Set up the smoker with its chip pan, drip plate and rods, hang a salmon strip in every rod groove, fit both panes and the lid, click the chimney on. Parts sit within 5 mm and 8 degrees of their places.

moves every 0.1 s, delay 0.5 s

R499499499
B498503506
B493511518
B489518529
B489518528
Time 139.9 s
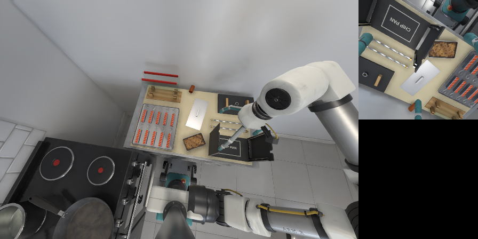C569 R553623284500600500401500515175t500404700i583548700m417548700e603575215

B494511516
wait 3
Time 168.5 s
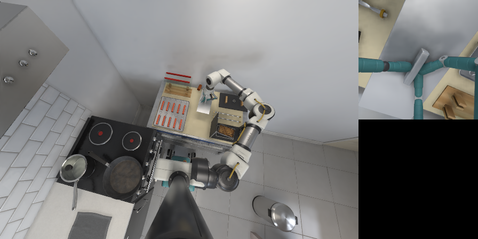C569 R552731384500600500403500526006t500482665i504503667m496503666e604644313

R515462474500474500500
R519470469500474500500
R523480462500474499500
R526487457500473499500
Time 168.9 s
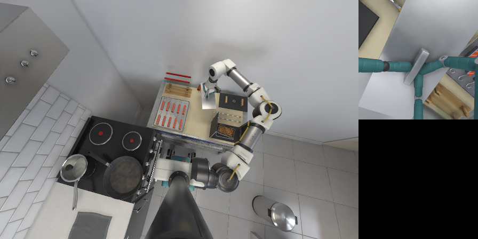C569 R552710383500600500400500497006t500482665i504503667m496503666e605635311

R530496451499473499500
R533502447499473500500
R535506444499473500500e539509447
R536508442500473500500e538513443
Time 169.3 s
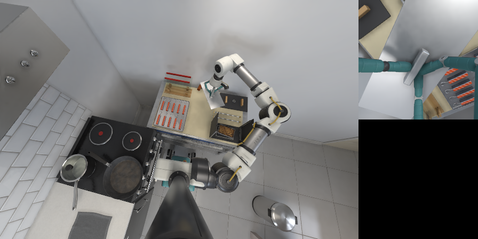C569 R557698377499600500405500469006t500482665i504503667m496503666e610631305

R536508441500473500500e536514439
R536509440499474500500
R536509441499474499500
R536509441499474499500
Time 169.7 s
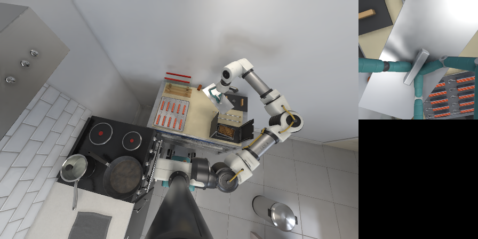C569 R566696363500600500418500443006t500482665i504503667m496503666e621632294

R535509442499473499500
R533508444499474500500
R528507452499478500500
R522505463500483500500
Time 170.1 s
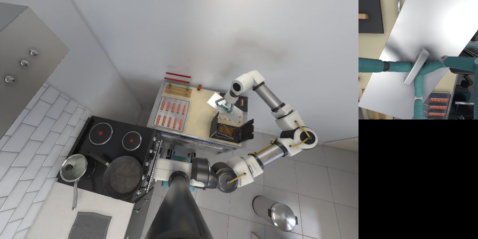C569 R577698346499600501437500422006t500482665i504503667m496503666e632635276

R513502477500489500500
R506500488
hold
hold
